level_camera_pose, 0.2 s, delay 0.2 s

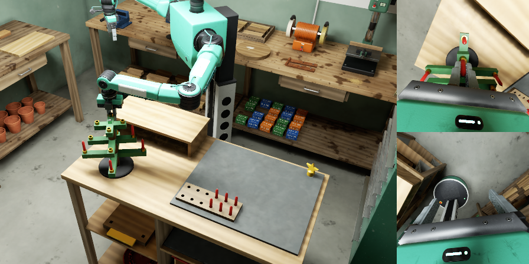R -476 951 2087, 0 100 0, -41 0 91, 110. L -380 1090 1463, 0 100 1, 100 0 -4, 11. Base. Camera 1319, 1 62 78, 100 -2 0
R381738772500600500459500591110 L405772616500600501600500496011 B500500500

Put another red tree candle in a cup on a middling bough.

L405773616500600501600500496000
